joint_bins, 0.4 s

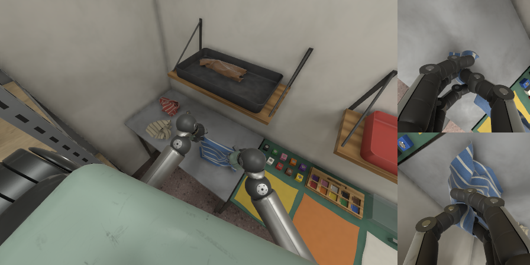R joints 6 14 -46 121 18 -91 -113, 461 -17 194, 44 15 -88, -74 61 -27, 0, tips 0 -4 144, 23 -9 142, 0 11 150, -23 -6 143. L joints -2 7 -15 122 22 -91 118, 513 191 195, 45 -3 -89, 49 -83 27, 0, tips 0 4 141, 23 5 142, 0 -10 150, -23 10 142. Torso joints 838. Base. Head 23 54. Camera 120 29 814, 53 22 -81, 39 -92 0

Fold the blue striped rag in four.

123 110 152 98 119 145 105 0 128 128 128 128 128 128 128 128 128 128 128 128 145 125 120 91 129 144 134 0 128 128 128 128 128 128 128 128 128 128 128 128 128 128 128 128 128 128
